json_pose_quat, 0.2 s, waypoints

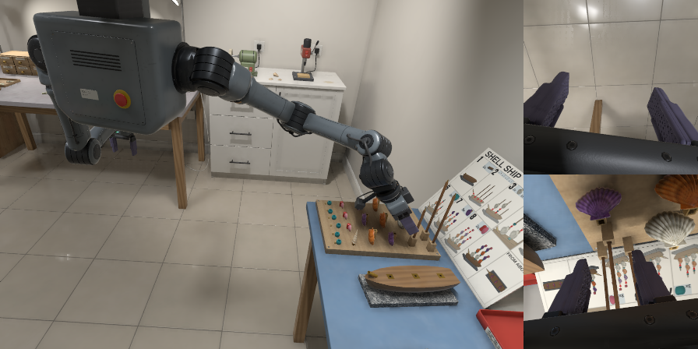R 54 -842 863, 15 -62 -77, 97 23 0, 50. L 415 369 710, 0 0 -100, 0 100 0, 94. Base. Camera -758 -571 1430, 84 18 -51, 25 -97 6
{"right": {"position": [0.054, -0.842, 0.863], "rotation": [0.268, 0.584, 0.737, -0.210], "gripper": 0.050}, "left": {"position": [0.415, 0.369, 0.710], "rotation": [0.000, 0.000, 1.000, 0.000], "gripper": 0.094}, "base": [0.000, 0.000, 0.000]}

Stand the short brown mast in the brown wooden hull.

{"right": {"position": [0.055, -0.844, 0.859], "rotation": [0.267, 0.587, 0.735, -0.212], "gripper": 0.026}}
